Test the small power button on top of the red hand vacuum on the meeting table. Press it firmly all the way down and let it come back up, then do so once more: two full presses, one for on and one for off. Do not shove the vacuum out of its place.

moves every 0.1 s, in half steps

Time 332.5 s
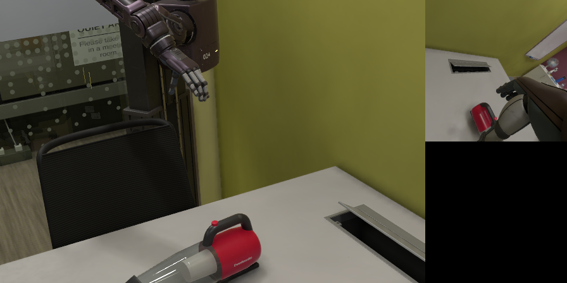C523 R479619607500600500586500449081t513490603i518589604m503590605r489590602l476588586e416552662

R502500502
Rt506503501i500503499m500501500
Rt531522501i501508497m500508499r500503499
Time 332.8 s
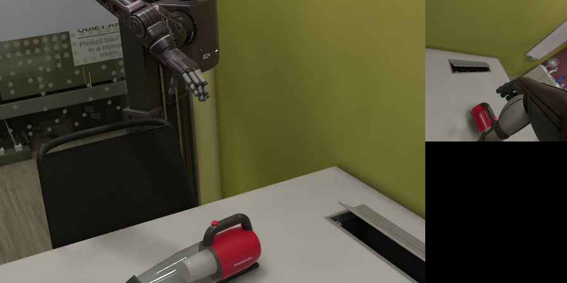C523 R479619607500600500586500449081t513490603i518589604m503590605r489590602l476588586e416552663

Rt549548489i503521488m500521494r499511496l498504498
Rt544570472i504527481m500528489r497524487l495508494
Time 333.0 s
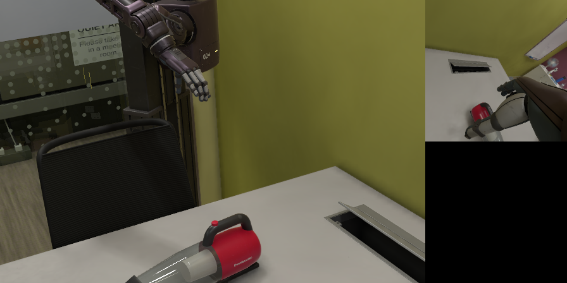C523 R479619607500600500586500449078t541507604i519597601m503598604r489593601l476588585e416552662

Rt511576460i504524481m500526486r496526483l492513488
Rt490556468i502514486m500519486r497519486l492512488
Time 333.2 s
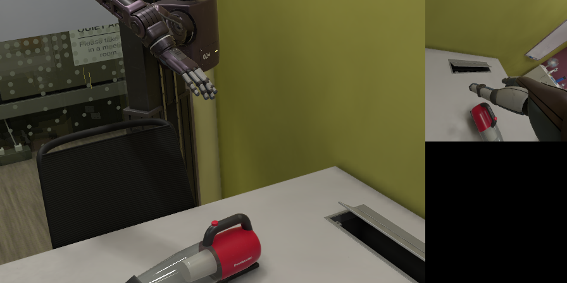C523 R479619607500600500586500449049t567555582i521615587m503617596r487611592l472594582e416552662

Ri501503497m500508493r499507493l495507493
Ri499497503m500501499
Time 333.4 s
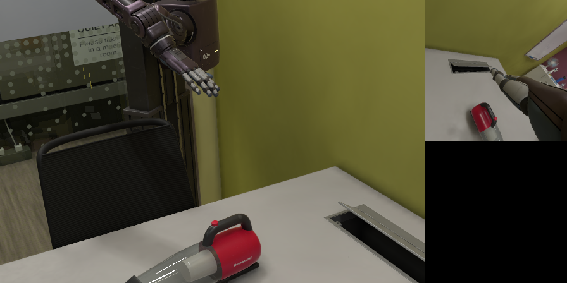C523 R479619607500600500586500449027t554582565i522619584m503626589r486619585l468599576e416552662

Rt495495505i494478517m500477514r500490508l499499501
Rt493482510i492450524m500439513r502458517l501481510
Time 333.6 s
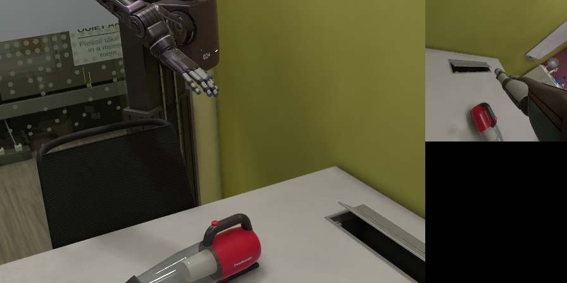C523 R479619607500600500586500449021t550584565i521614589m503621593r486617586l468599577e416552662

Rt484470510i494433517m501417483r504425499l508448505
Rt475463500i497445507m502436464r505427467l513437481
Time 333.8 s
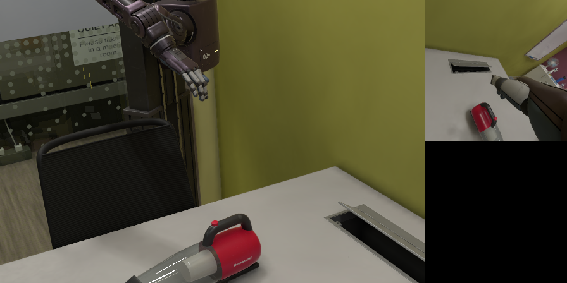C523 R479619607500600500586500449000t543570574i514575607m503567602r487578601l470578587e416552662

Rt477469495m502469465r505456457l511453466
Rt483478494i501484496m501494484r502487470l507483469
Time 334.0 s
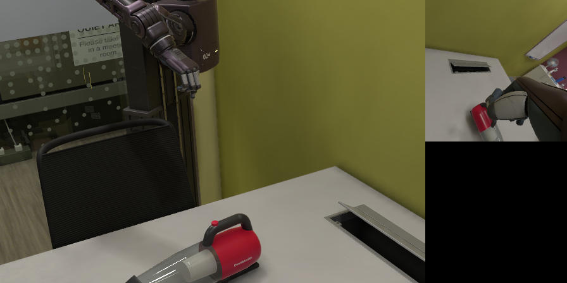C523 R479619607500600500586500449000t527548571i514548606m505538571r491535568l478534566e416552662

Rt491490496i500494499m500498494l503498487
Rt496496498m500499495r500500495l501500495
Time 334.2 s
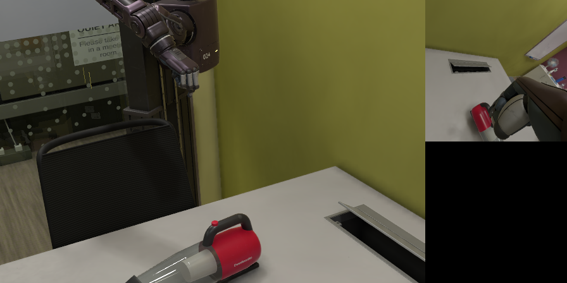C523 R479619607500600500586500449000t520539568i514541605m505537567r492533559l481533553e416552662

R504506492t498498499i500499500l500500497
R507518476498502498500
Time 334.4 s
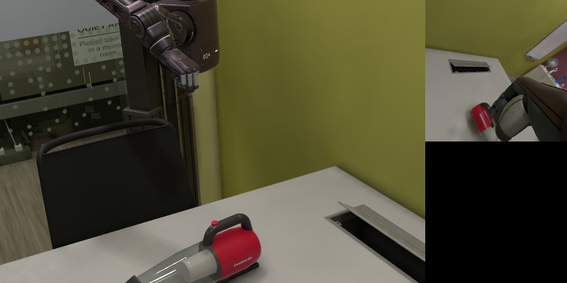C523 R479620606500600500586500449000t518538568i514542605m505536564r492534556l481532552e417552662

R512536455498504494500m500500499
R517550437496506490500
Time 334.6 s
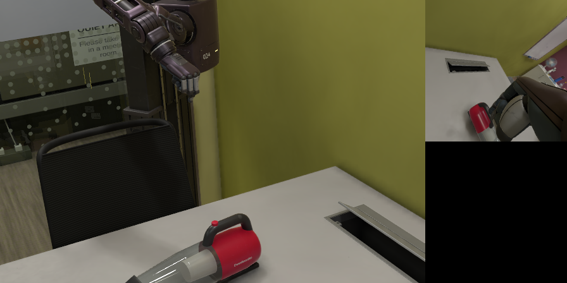C523 R480623602502600499586498448000t518537567i514541605m505536563r492534556l481533551e417554658

R518560425495508488500e519550433
R520566419495508488500
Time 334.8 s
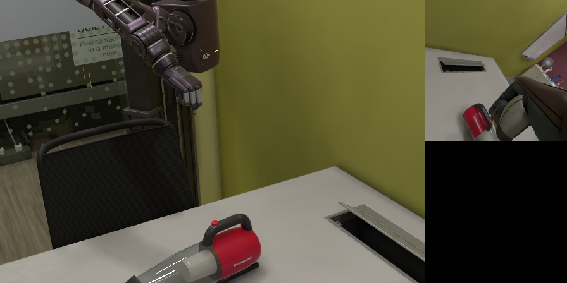C523 R482629594506600498584494446000t518537567i514540605m505536563r492534556l481533550e419559651

R520570419496508490500
R520572419494508490500
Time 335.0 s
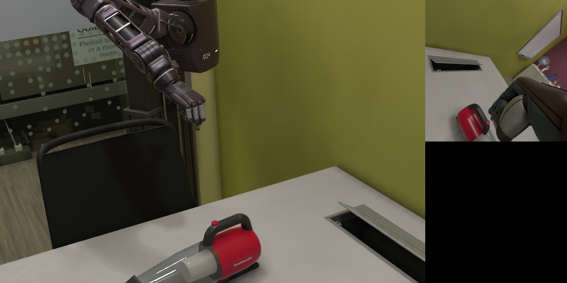C523 R484636586510599497582490444000t518537567i514540605m505536563r492534556l481533550e421566644

R518570421493508488500
R518572421493508488500
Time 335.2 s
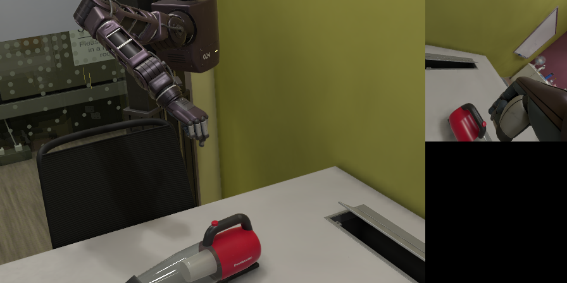C523 R486643577513599495581486442000t518537567i514540605m505536563r492534556l481533550e423575638

R518576423493508488500
R518578425493508488500
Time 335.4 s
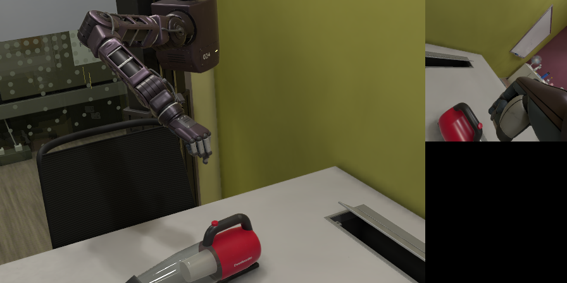C523 R488651569517598493578482441000t518537567i514540605m505536563r492534556l481533550e425586634

R517576435495508488500
R511570447496508490500
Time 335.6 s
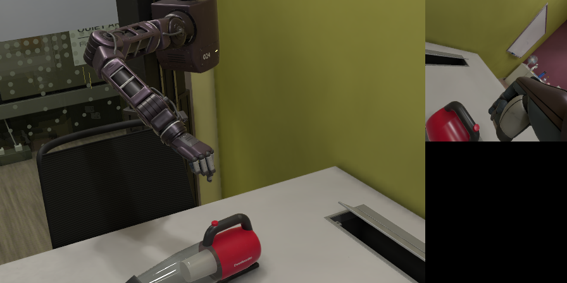C523 R490659562521597491576478439000t518537567i514540605m505536563r492534556l481533550e427598630

R508560464496506492500
R507548480496506494500
